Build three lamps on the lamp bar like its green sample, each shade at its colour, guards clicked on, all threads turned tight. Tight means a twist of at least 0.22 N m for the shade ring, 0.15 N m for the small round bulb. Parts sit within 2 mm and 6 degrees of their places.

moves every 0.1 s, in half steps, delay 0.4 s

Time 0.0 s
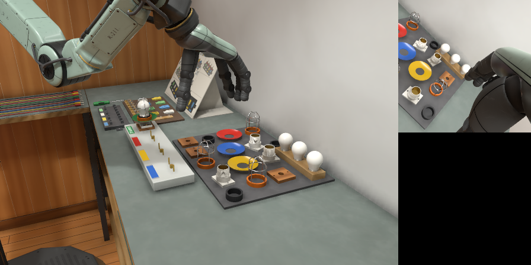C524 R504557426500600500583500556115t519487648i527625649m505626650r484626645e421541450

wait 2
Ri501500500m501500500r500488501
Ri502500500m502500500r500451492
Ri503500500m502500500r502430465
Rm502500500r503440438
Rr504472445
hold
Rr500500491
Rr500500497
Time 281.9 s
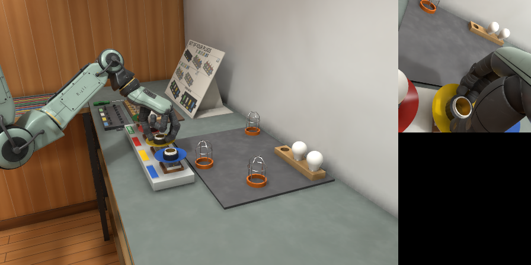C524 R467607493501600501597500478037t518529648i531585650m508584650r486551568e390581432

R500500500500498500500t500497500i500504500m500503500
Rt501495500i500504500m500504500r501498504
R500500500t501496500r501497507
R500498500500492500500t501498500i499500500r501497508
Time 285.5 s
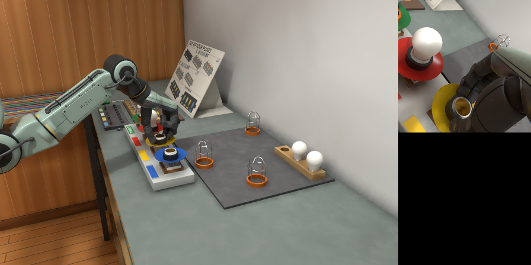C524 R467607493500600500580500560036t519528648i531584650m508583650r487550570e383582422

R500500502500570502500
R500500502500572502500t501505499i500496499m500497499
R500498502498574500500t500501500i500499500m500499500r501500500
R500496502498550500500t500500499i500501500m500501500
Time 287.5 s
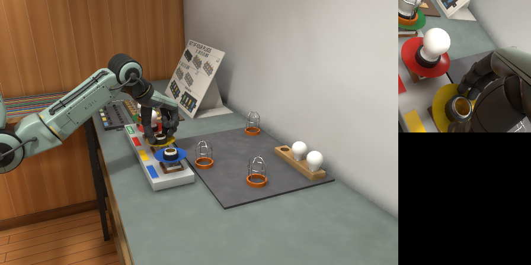C524 R467607493501600500544500590049t519522648i531589650m508590649r487549579e388582425

R500502498500454502500t500504500i500497500m500496500
Rt500499500i500501500m500499500
R500502500498506502500t500503500i499498500m500499500
R500502500498530500500t500508498i499496499m500498499r500500497
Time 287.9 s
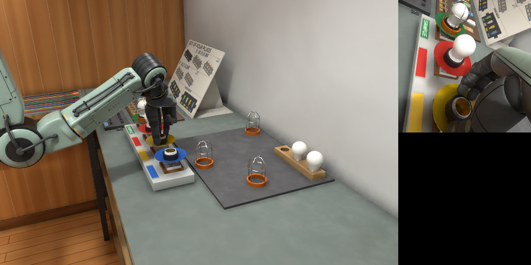C524 R467607493501600501493500600041t520526649i531585650m508587649r487549579e401580430

R498500500500556500500t501512498i499494499m500496499
R498500500500574500500r500500496
R498500500500576500500t502511498i499493499m500495499r500500497
R498500500500572498500i499492499r500500497
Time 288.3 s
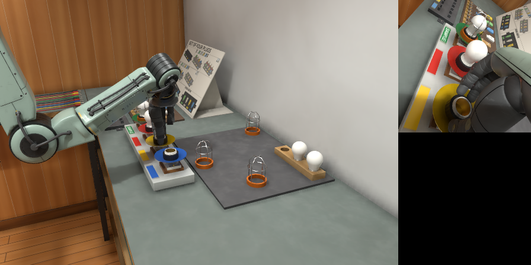C524 R467607493500600500494500600039t519527648i531585650m508585649r487549579e401580430

R498500502500568498500t502511498m500495499r500500497
R498500502500566498500r500500497
R500500500500564498500r500501497
R500500502500562500500r499501497
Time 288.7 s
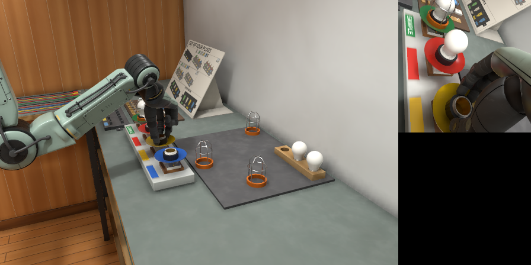C524 R467607492499600500547501588037t519529648i530585650m508584649r487549574e388582425

R498500502500562500500
R500500502500564498500t503512498r500501497
R500500502500564498500
R500500502500564500500
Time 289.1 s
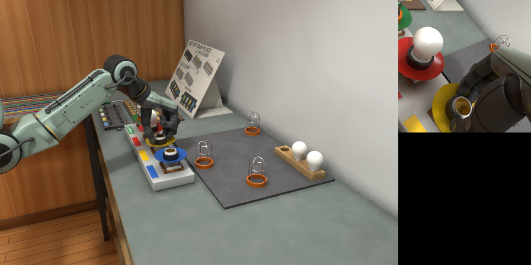C524 R467607492500600500580500560037t519528648i531584650m508584649r487549571e383582422

R500500502500568502500
R500498502498572502500t501508499i500495499m500497499r500501500
R500498502498574500500t500502500i500499500m500499500r499500500
R500496502498564500500t500499500i500501500m500501500r500500501
